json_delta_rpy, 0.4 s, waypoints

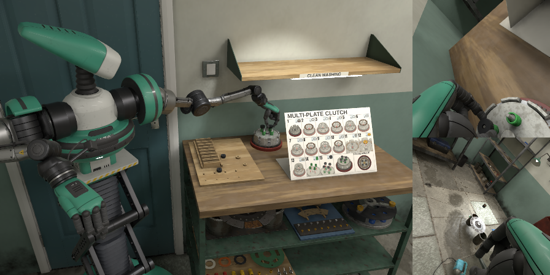R 486 -203 278, 13 2 -99, 97 21 13, 5, tips 15 32 125, 16 61 126, 7 43 74, -10 40 66, -21 39 59. L 139 903 103, -1 0 -100, -54 -84 0, 10, tips 21 -28 124, 16 -61 125, 7 -45 63, -10 -42 56, -22 -42 51. Base. Camera 1076 -390 801, -67 59 -44, 66 75 0

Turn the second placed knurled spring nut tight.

{"right": {"position": {"x": -0.5, "y": 0.0, "z": 0.2}, "grip": 0.06, "thumb": {"thumb_x": -0.1, "thumb_y": 0.1, "thumb_z": 0.0}, "index": {"index_x": 0.6, "index_y": 0.1, "index_z": 0.0}, "middle": {"middle_x": 0.0, "middle_y": 0.0, "middle_z": 0.1}, "ring": {"ring_x": -0.1, "ring_y": 0.0, "ring_z": -0.2}, "little": {"little_x": 0.3, "little_y": 0.0, "little_z": 0.0}}, "left": {"position": {"x": -1.3, "y": -0.2, "z": -0.5}, "rotation": {"roll": -0.1, "pitch": 0.1, "yaw": 35.2}, "grip": 0.15, "thumb": {"thumb_x": -0.8, "thumb_y": 2.7, "thumb_z": 0.2}, "index": {"index_x": 0.0, "index_y": -3.1, "index_z": 0.2}, "middle": {"middle_x": 0.0, "middle_y": -0.1, "middle_z": 0.0}, "ring": {"ring_x": -0.1, "ring_y": 0.2, "ring_z": -0.2}, "little": {"little_x": 0.6, "little_y": 0.9, "little_z": 0.6}}, "base": {"forward": 0.1, "left": -0.1, "turn_left": -0.1}}
